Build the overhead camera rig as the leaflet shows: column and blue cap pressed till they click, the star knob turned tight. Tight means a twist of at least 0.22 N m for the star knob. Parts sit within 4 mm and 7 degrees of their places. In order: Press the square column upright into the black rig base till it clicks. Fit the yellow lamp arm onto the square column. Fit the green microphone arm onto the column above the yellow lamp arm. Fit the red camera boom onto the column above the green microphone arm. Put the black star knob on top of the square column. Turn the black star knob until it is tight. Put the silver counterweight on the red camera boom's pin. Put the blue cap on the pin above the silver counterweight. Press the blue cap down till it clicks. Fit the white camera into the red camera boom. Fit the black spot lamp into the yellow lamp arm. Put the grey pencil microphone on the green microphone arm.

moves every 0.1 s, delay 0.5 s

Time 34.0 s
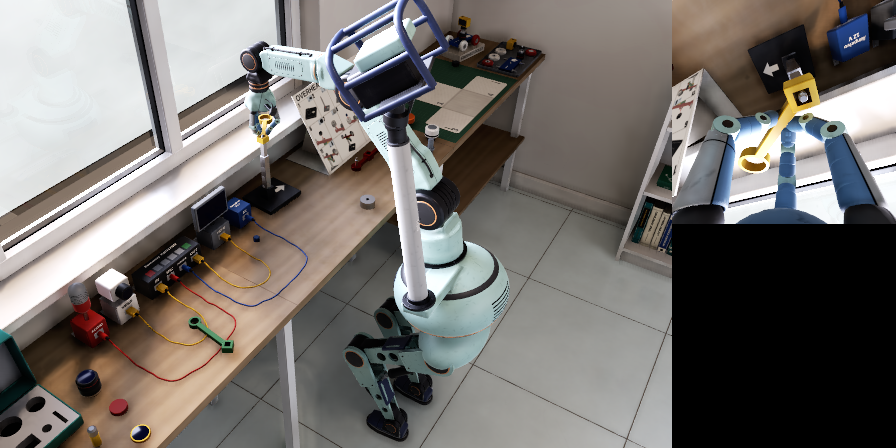C539 R441770694499600501400499499007t500485645i505508643m496508642e514707645

R500505500
R500505500
R500505500
R500505500
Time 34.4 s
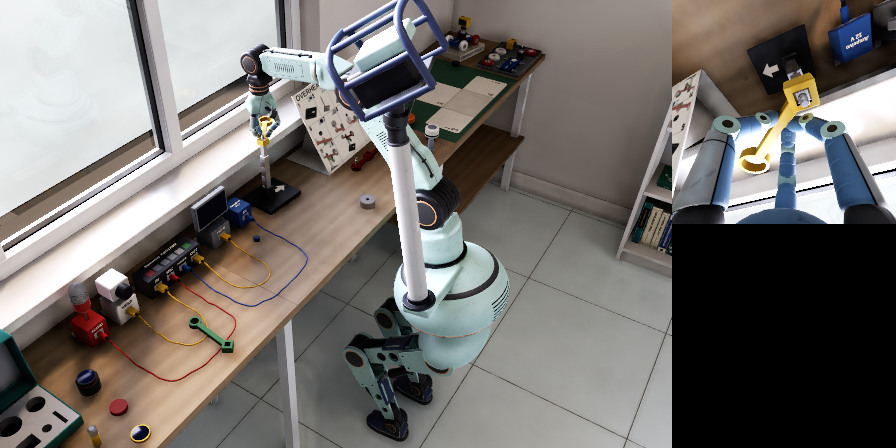C539 R441772694499600501400499499007t500485645i505508643m496508642e514707645

R500505500
R501505500
R501505500
R500505500
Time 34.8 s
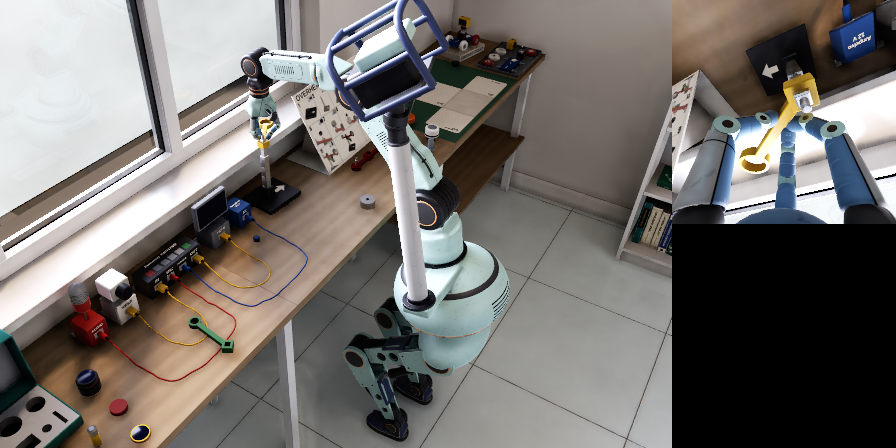C539 R441775694499600501400499499007t500485645i505508643m496508642e514707645

R500505500
R500505500
R500505500
R500505500
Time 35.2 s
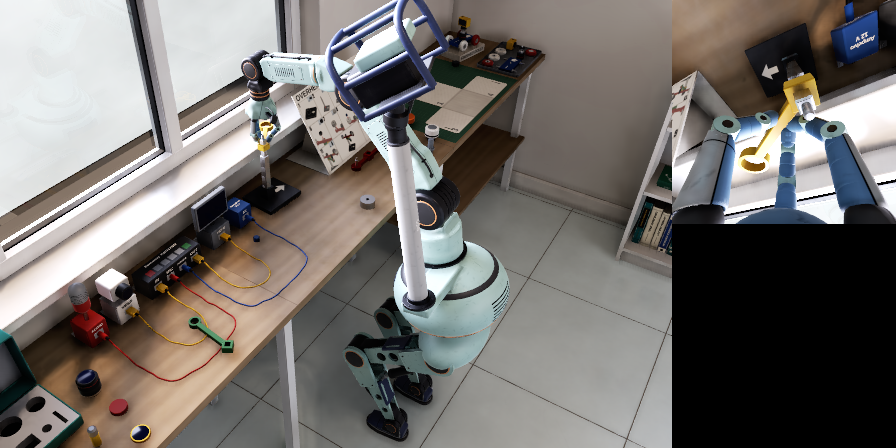C539 R442777694499600501400499499007t500485644i505508643m496508642e514707645

R500505500
R500506500
R500505500
R500504500
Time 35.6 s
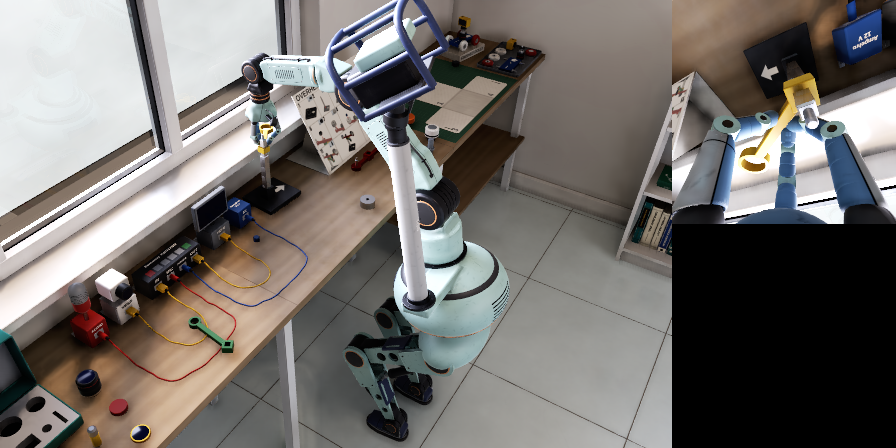C539 R441779694499600501400499499007t500485644i505508643m496508642e514707646

R500503500
hold
hold
hold
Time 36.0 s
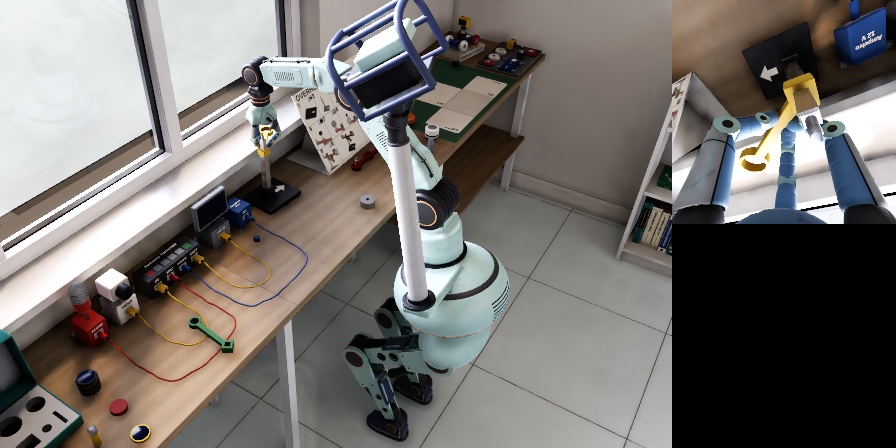C539 R441782694499600501400499499007t500485645i505508643m496508642e514708646

Rt500523486i477483479m522483480
Rt500499500i499500500m501500500
Rt500498500i501501500m499501500
Rt500496500i503502500m497502500
Rt500490500i511505501m489505501
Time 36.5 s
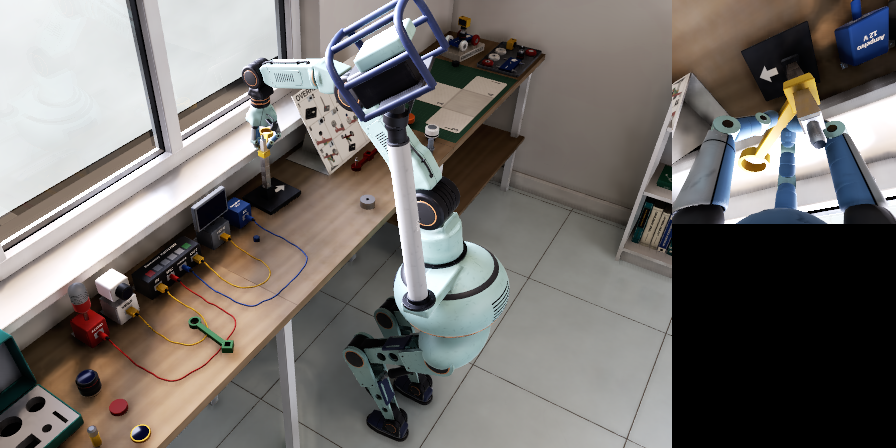C539 R441783694499600501400499499007t500485645i505508643m496508642e514708646

Rt500488501i513504502m486504503
Rt500491501i513503502m486503503
Rt500498501i509502502m490501502
Ri506501501m494501501
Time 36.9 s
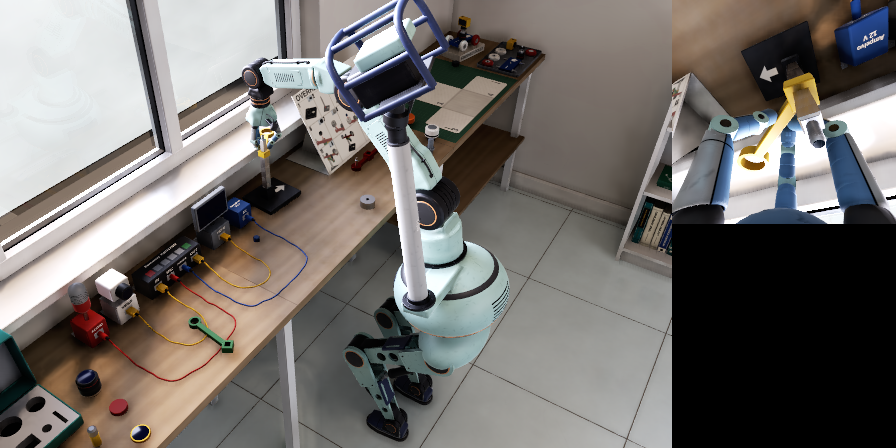C539 R441783694499600501400499499012t500482645i507510644m494510643e514708646

hold
hold
hold
R500492500
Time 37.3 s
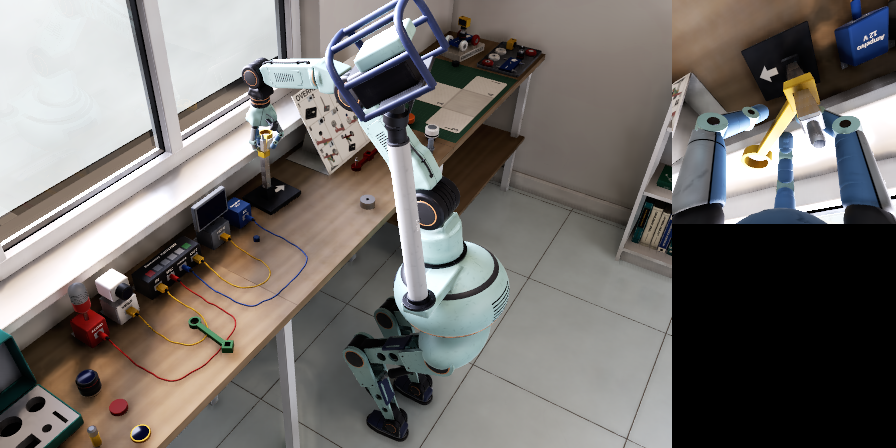C539 R441783694499600501400499499035t500471646i520513645m481513645e514708646

R500479500
R501464498500498500500
R500451496500496500500
R498449486500494500500
R497457471500492500500
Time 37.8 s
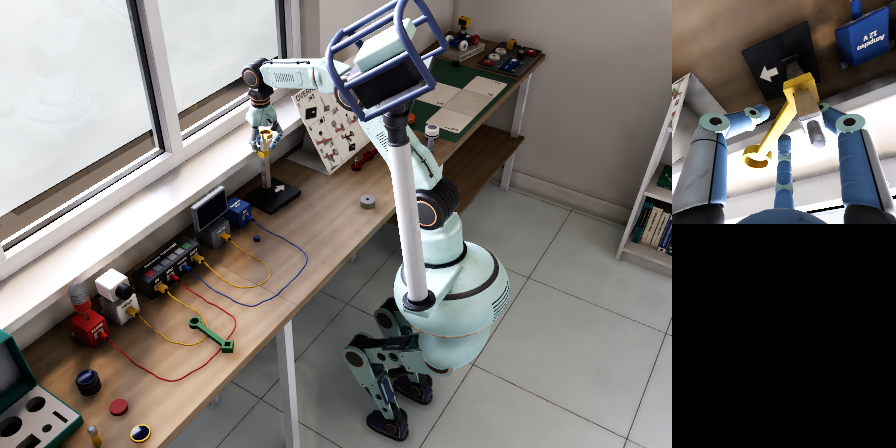C539 R441783694499600501400499499039t500472646i524514646m477514646e514708646

R495473456500492500500
R493495447500492500500
R492511444499492499500
R493518445499492499500
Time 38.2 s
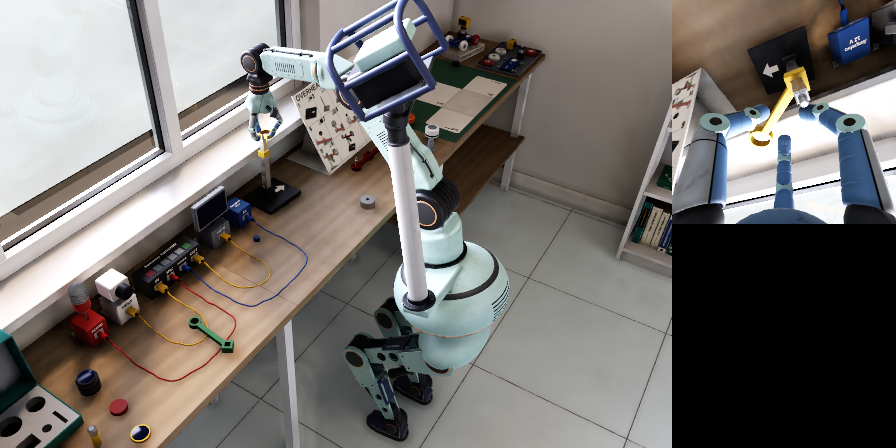C539 R441768693499600501400499496039t500472646i524514646m476514646e515707645

R493520445499492500500
R493520445499493500500
R493521444499492500500
R493520445500492500500
